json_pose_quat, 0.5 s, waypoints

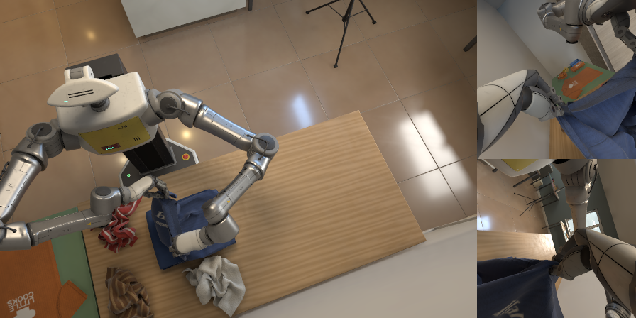R 381 97 1155, 35 46 -81, -55 81 22, 0, tips 17 41 135, 24 55 136, 7 53 136, -11 51 132. L 587 99 1155, 0 -39 -92, 0 92 -39, 0, tips 17 -41 135, 26 -54 136, 7 -54 136, -11 -51 132. Base. Camera 773 261 2459, -31 11 -94, 33 94 0
{"right": {"position": [0.381, 0.097, 1.155], "rotation": [0.242, -0.251, 0.919, 0.186], "gripper": 0.000, "thumb": [0.017, 0.041, 0.135], "index": [0.024, 0.055, 0.136], "middle": [0.007, 0.053, 0.136], "ring": [-0.011, 0.051, 0.132]}, "left": {"position": [0.587, 0.099, 1.155], "rotation": [0.000, 0.002, 0.980, -0.199], "gripper": 0.000, "thumb": [0.017, -0.041, 0.135], "index": [0.026, -0.054, 0.136], "middle": [0.007, -0.054, 0.136], "ring": [-0.011, -0.051, 0.132]}, "base": [0.000, 0.000, 0.000]}

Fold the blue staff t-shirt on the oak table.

{"right": {"position": [0.381, 0.060, 1.194], "rotation": [0.215, -0.241, 0.923, 0.209], "thumb": [0.020, 0.068, 0.125], "index": [0.021, 0.039, 0.130], "middle": [0.006, 0.045, 0.132]}, "left": {"position": [0.587, 0.061, 1.195], "rotation": [0.001, 0.000, 0.986, -0.168], "gripper": 0.001, "thumb": [0.020, -0.067, 0.125], "index": [0.022, -0.041, 0.131], "middle": [0.006, -0.045, 0.132], "ring": [-0.011, -0.052, 0.132]}}
